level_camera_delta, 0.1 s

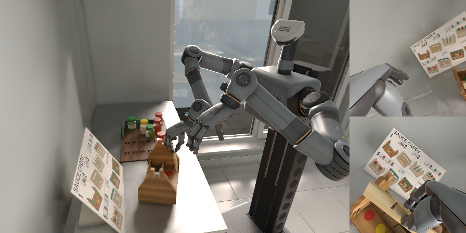R 10 602 868, -6 100 -1, -99 -6 -16, 1, tips 17 38 123, 24 56 125, 6 55 125, -13 42 57. L 113 413 647, 0 100 0, 90 0 43, 96, tips 17 13 122, 29 -106 123, 6 -107 125, -18 -107 121. Camera 811, 1 45 89, 100 -2 0

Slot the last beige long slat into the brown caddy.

R500529500499501502499t502516494i499492497m500493497r500499500 L500500500
